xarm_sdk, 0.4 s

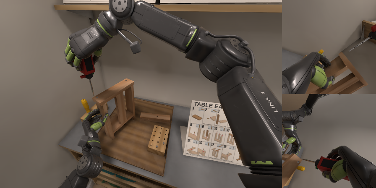R 529 89 471, 55 34 -76, -54 84 -2, 36, tips 15 20 125, 22 70 125, 2 71 125, -15 69 122, -28 66 109. L 516 82 228, 80 -60 0, -60 -80 -2, 38, tips 13 -23 123, 20 -74 126, 3 -76 126, -12 -63 120, -27 -70 109. Base. Head -13 38. Camera 108 -18 638, 77 -17 -61, -22 -98 0
right.set_servo_cartesian([528.8, 88.8, 471.0, -178.8, 40.1, -146.4])
right.set_gripper_position(319)
right.move_thumb(15.0, 19.8, 124.8)
right.move_index(22.1, 70.3, 125.4)
right.move_middle(2.2, 71.4, 125.4)
right.move_ring(-14.8, 69.0, 121.6)
right.move_little(-27.6, 65.7, 109.4)
left.set_servo_cartesian([515.7, 81.9, 227.8, -83.6, -88.9, -132.9])
left.set_gripper_position(333)
left.move_thumb(13.2, -22.6, 123.4)
left.move_index(20.0, -74.2, 125.9)
left.move_middle(2.7, -76.2, 125.5)
left.move_ring(-12.3, -62.9, 119.8)
left.move_little(-27.2, -69.8, 109.1)
base.move(0.0, 0.0, 0.0)
head.move(-12.7, 37.7)

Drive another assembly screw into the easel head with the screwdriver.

right.set_servo_cartesian([528.7, 88.6, 471.8, -178.8, 40.2, -146.3])
right.set_gripper_position(186)
right.move_thumb(14.0, 63.8, 107.8)
right.move_index(20.5, 45.3, 116.6)
right.move_middle(2.9, 56.1, 120.4)
right.move_ring(-14.1, 65.0, 120.6)
right.move_little(-26.8, 64.3, 109.3)
left.set_servo_cartesian([516.0, 81.8, 227.4, -85.7, -88.9, -130.8])
left.set_gripper_position(202)
left.move_thumb(19.7, -69.3, 101.5)
left.move_index(19.7, -42.9, 114.9)
left.move_middle(4.1, -57.2, 119.8)
left.move_ring(-12.2, -62.2, 119.7)
left.move_little(-27.3, -69.6, 109.1)
base.move(-0.2, 0.0, 0.0)
